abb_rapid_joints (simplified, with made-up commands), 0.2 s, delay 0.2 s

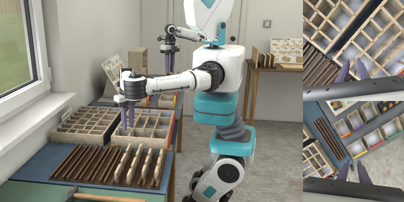R joints 119 72 -100 106 -76 104 62, 400 -379 239, 0 0 -100, -45 -89 0, 30. L joints 88 47 -93 109 -93 86 35, 433 196 80, 0 0 -100, -47 -88 0, 30. Torso joints 328. Base. Camera -151 1438 666, 33 -89 -32, -94 -35 0
T_ROB_R: MoveAbsJ [118.8,71.9,-100.0,106.0,-76.2,104.4,62.0], v10, fine, tool0;
T_ROB_R: g_MoveTo 30.4;
T_ROB_L: MoveAbsJ [88.3,46.7,-93.0,109.3,-92.6,86.2,34.6], v10, fine, tool0;
T_ROB_L: g_MoveTo 29.9;
Set_torso [328.1];
Set_base [0.0,0.0,0.0];

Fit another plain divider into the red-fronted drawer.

T_ROB_R: MoveAbsJ [118.6,72.1,-100.1,106.3,-76.5,104.0,62.0], v10, fine, tool0;
T_ROB_L: MoveAbsJ [88.8,56.8,-94.6,115.0,-92.9,85.2,12.2], v300, fine, tool0;
Set_torso [331.1];
